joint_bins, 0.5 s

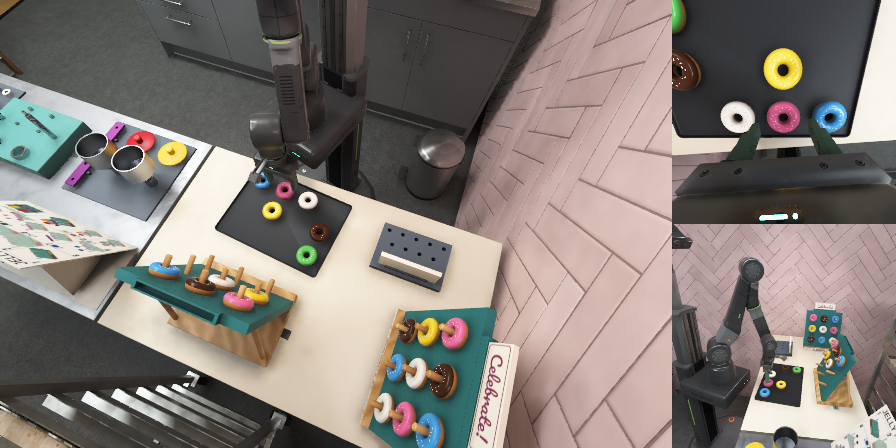R joints -40 31 130 1 19 24, 293 112 66, 0 1 -100, 27 -96 -1, 68. Torso joints 531. Base. Camera 597 552 888, -32 -26 -91, -60 80 -1

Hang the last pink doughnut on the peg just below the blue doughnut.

128 141 129 126 115 129 159 128 128 128 128
